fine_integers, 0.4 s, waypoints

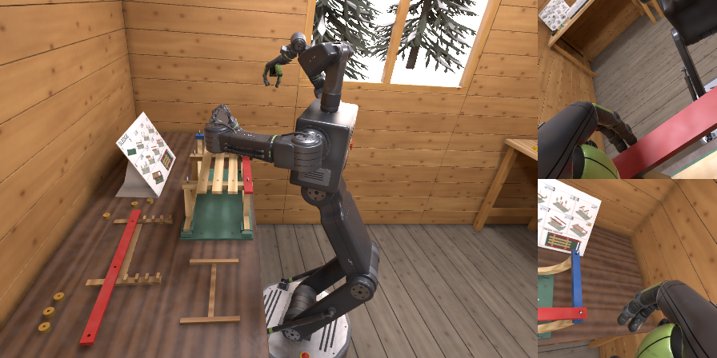R 360 -404 478, 0 0 -100, 98 -18 0, 34, tips 15 22 125, 24 71 126, 6 72 126, -10 40 66, -22 39 60. L 375 -144 202, 0 -5 -100, 90 43 -2, 35, tips 15 -22 125, 23 -72 126, 7 -72 126, -10 -40 64, -21 -39 59. Base. Camera -121 1096 831, 26 -84 -48, -94 -33 7
35978,-40391,47837,-24088,-20153,-2,3415,1525,2223,12473,2407,7111,12592,598,7165,12552,-985,3999,6591,-2153,3876,5978,37460,-14382,20183,16570,26368,-603,3467,1493,-2194,12477,2345,-7169,12568,655,-7154,12566,-993,-3979,6438,-2135,-3919,5904,0,0,0

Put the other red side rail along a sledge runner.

35962,-40385,47845,-24094,-20156,2,3461,1517,2196,12472,2407,7155,12593,594,7127,12558,-989,3990,6590,-2105,3874,5927,37413,-14366,29142,16725,26500,-148,3502,1509,-2253,12455,2422,-7151,12559,654,-7126,12556,-999,-3983,6519,-2092,-3927,5943,3,-12,-2
